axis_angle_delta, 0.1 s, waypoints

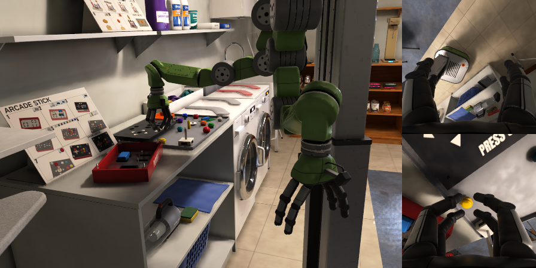R 538 -336 76, 1 0 -100, -79 -61 -1, 18, tips 18 -18 146, 18 16 146, -18 16 145, -18 -17 145. L 86 439 75, 0 0 -100, 92 39 0, 126, tips 18 74 147, 18 -74 147, -18 -74 147, -18 74 147. Base. Camera 294 1100 477, 4 -96 -29, -100 -3 -5

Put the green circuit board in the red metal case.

right position: -4.5 -8.7 0.0; rotation: -0.02 0.03 -1.00 20.0; gripper: 2.5; thumb: 0.0 -0.3 0.1; index: 0.0 0.5 0.1; middle: 0.0 0.4 0.1; ring: 0.0 -0.3 0.1
left position: 0.0 0.0 0.0; rotation: 0.14 0.25 -0.96 0.5
base: 0.0 0.0 0.0
